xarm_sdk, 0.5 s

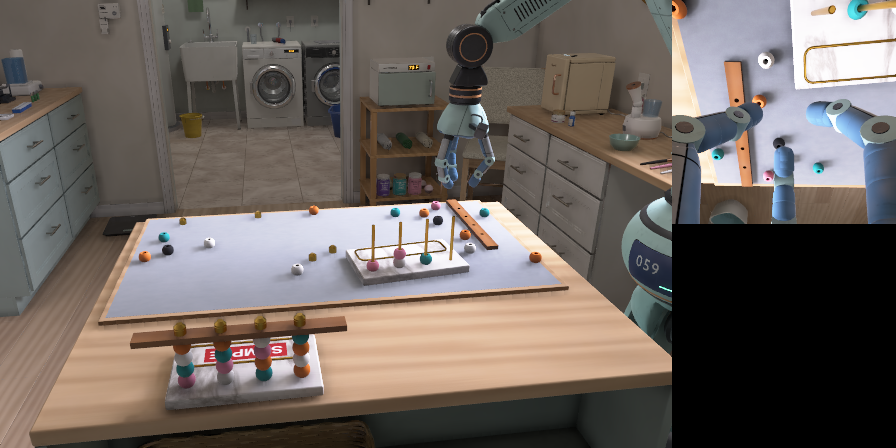R 462 -202 161, 1 0 -100, 69 -72 0, 40, tips 0 -28 147, 25 14 147, -25 14 147. Base. Camera 1140 684 516, -39 -84 -38, -91 43 -1
arm.set_servo_cartesian([461.6, -202.1, 160.6, 179.8, -0.4, 43.8])
arm.set_gripper_position(241)
arm.move_thumb(0.0, -27.6, 146.7)
arm.move_index(24.6, 14.3, 146.7)
arm.move_middle(-24.5, 14.2, 146.9)
base.move(0.0, 0.0, 0.0)

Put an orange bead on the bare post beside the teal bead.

arm.set_servo_cartesian([426.1, -220.7, 131.2, 179.7, -0.3, 22.8])
arm.set_gripper_position(243)
arm.move_thumb(0.0, -27.6, 146.8)
arm.move_index(25.4, 14.6, 146.8)
arm.move_middle(-24.6, 14.3, 146.9)
base.move(0.0, 0.2, 0.0)
